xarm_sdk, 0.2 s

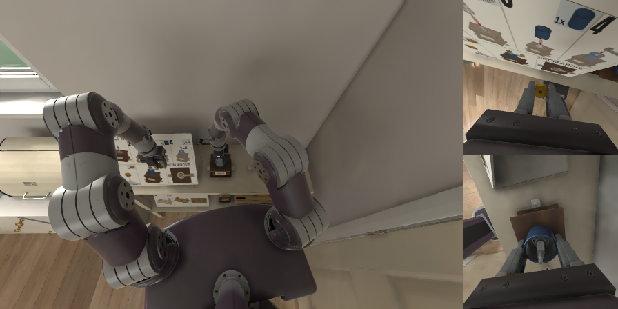R 468 -43 912, 0 0 -100, 98 -19 0, 57. L 434 233 1005, -1 0 -100, -11 -99 0, 25. Camera 10 -13 1702, 51 -10 -85, -20 -98 0
right.set_servo_cartesian([467.9, -43.3, 912.0, 180.0, 0.0, 78.9])
right.set_gripper_position(517)
left.set_servo_cartesian([434.0, 232.9, 1005.1, 179.8, 0.3, -6.1])
left.set_gripper_position(229)

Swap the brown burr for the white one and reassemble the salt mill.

right.set_servo_cartesian([467.3, -43.2, 909.8, 180.0, -0.1, 78.9])
right.set_gripper_position(426)
left.set_servo_cartesian([434.6, 233.1, 1004.9, 179.7, 0.4, -6.1])
left.set_gripper_position(3)
